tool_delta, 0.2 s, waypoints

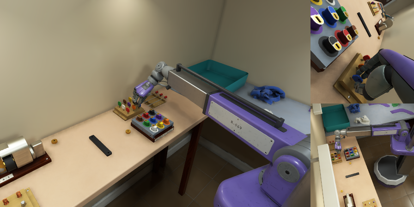R -39 621 971, -26 94 23, -66 0 -76, 14, tips 15 32 122, 24 61 123, 7 62 123, -8 32 78, -18 33 70. Base. Camera 684, 4 54 84, 100 -8 0

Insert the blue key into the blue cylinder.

R502501505500500500493t500504500i500497500m500495500r500500499l501500501 B500500500
